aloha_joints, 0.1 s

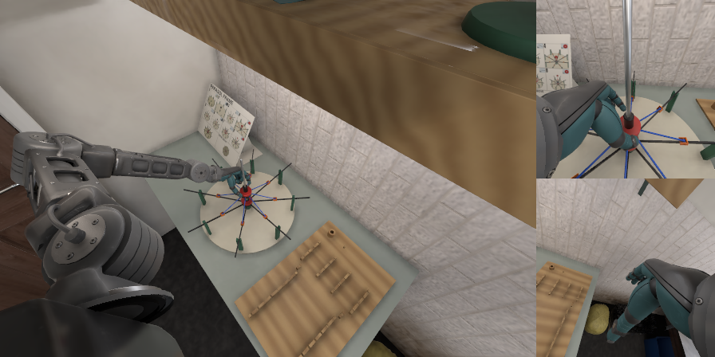R joints 110 36 -79 135 -99 100 -83, 362 -49 1300, 0 0 -100, 100 0 0, 96, tips 15 -12 123, 21 106 124, 4 106 125, -13 107 122. L joints 97 121 -137 105 100 -5 16, 309 589 931, 34 -39 -86, -76 -65 -1, 37, tips 15 -11 124, 15 -82 125, 6 -43 74, -10 -40 66. Torso joints 482. Base. Camera 190 70 1641, 25 58 -78, 92 -40 0
[1.686, 2.111, -2.395, 1.827, 1.754, -0.083, 0.273, 0.38, 0.015, -0.011, 0.124, 0.015, -0.082, 0.125, 0.006, -0.043, 0.074, -0.010, -0.040, 0.066, 1.926, 0.620, -1.387, 2.352, -1.731, 1.743, -1.445, 1.00, 0.015, -0.012, 0.123, 0.021, 0.106, 0.124, 0.004, 0.106, 0.125, -0.013, 0.107, 0.122, 0.482, 0.000, 0.000, 0.000]

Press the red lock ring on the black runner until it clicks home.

[1.444, 2.019, -2.262, 1.851, 1.716, 0.026, 0.420, 0.39, 0.015, -0.011, 0.124, 0.015, -0.081, 0.125, 0.006, -0.043, 0.074, -0.010, -0.040, 0.065, 1.929, 0.621, -1.383, 2.351, -1.725, 1.746, -1.448, 1.00, 0.015, -0.012, 0.123, 0.021, 0.106, 0.124, 0.004, 0.106, 0.125, -0.013, 0.107, 0.122, 0.480, 0.000, 0.000, 0.000]
